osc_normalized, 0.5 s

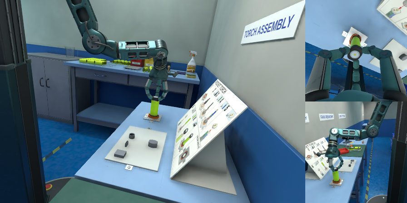R 498 -11 122, -1 -1 -100, -50 -87 1, 36, tips 0 -27 152, 22 13 152, -23 13 152. Base. Camera 197 -768 361, 34 89 -31, 94 -32 11

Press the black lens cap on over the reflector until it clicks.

[-0.001, 0.000, -0.069, 0.000, 0.000, 0.000, 0.71, 0.000, 0.008, 0.002, 0.000, 0.000, 0.000, 0.000, 0.000, 0.000, 0.000, 0.000, 0.000]
